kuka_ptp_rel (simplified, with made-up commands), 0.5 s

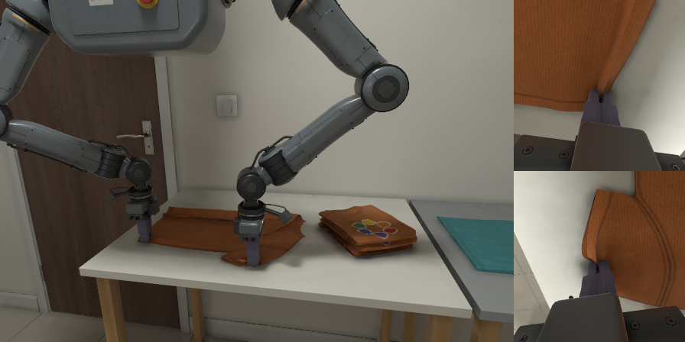R joints 13 50 -101 109 -8 -57 10, 57 -202 15, 0 0 -100, 100 5 0, 2. L joints -25 30 -44 105 -5 -67 -32, 134 146 14, 0 0 -100, -100 -4 0, 4. Torso joints 617. Base. Camera -704 -383 467, 94 20 -26, 21 -98 -2

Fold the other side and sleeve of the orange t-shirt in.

R: PTP_REL {A1 3.55, A2 2.57, A3 -1.53, A4 6.11, A5 -5.04, A6 -2.61, A7 5.14}
R: GRIP(2.4)
L: PTP_REL {A1 -1.02, A2 -0.40, A3 1.85, A4 1.88, A5 -1.76, A6 -1.82, A7 0.06}
L: GRIP(2.4)
